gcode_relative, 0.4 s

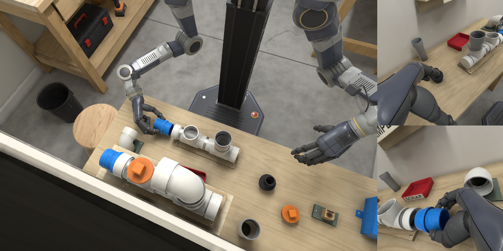R 432 -157 46, 0 88 -47, 100 0 0, 39, tips 15 20 124, 24 75 125, 5 74 125, -10 42 56, -22 41 51. L 341 345 163, -14 -40 -91, -94 33 0, 96, tips 15 12 123, 21 -106 124, 4 -106 125, -13 -107 122, -28 -104 102. Base. Camera 711 156 884, -35 -22 -91, -41 91 -6

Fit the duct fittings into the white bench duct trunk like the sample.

T1 G91 G1 X-0.4 Y4.9 Z-0.7 A0.5 B0.2 C-0.3 S24.5
T2 G91 G1 X-0.2 Y0.4 Z-0.1
